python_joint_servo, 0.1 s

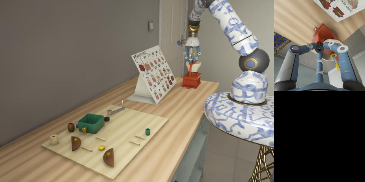R joints 10 35 -49 92 28 64 16, 410 -348 192, 1 -4 -100, 14 -99 4, 23, tips 0 -18 145, 17 10 146, -18 11 146. Torso joints 582. Base. Camera 79 968 475, 46 -81 -35, -87 -49 -2
arm.servo_j([0.180, 0.613, -0.853, 1.602, 0.488, 1.119, 0.288])
arm.gripper.move(0.023)
arm.move_thumb(0.000, -0.018, 0.145)
arm.move_index(0.017, 0.010, 0.146)
arm.move_middle(-0.018, 0.011, 0.146)
torso.move(0.582)
base.move(0.000, 0.000, 0.000)

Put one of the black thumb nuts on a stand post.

arm.servo_j([0.182, 0.614, -0.852, 1.604, 0.489, 1.117, 0.283])
arm.gripper.move(0.027)
arm.move_thumb(0.000, -0.019, 0.145)
arm.move_index(0.019, 0.011, 0.146)
arm.move_middle(-0.019, 0.012, 0.146)
